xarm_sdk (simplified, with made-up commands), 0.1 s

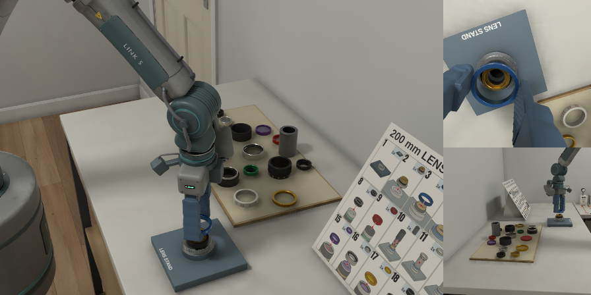R 456 -268 91, 6 9 -99, 58 81 11, 54. Base. Camera 172 -1038 757, 33 78 -53, 92 -40 0
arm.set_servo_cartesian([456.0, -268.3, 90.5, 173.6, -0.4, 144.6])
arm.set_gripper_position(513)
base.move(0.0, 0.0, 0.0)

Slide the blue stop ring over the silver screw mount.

arm.set_servo_cartesian([453.6, -269.0, 87.7, 173.9, -0.4, 144.6])
arm.set_gripper_position(392)
base.move(0.2, -0.1, 0.0)
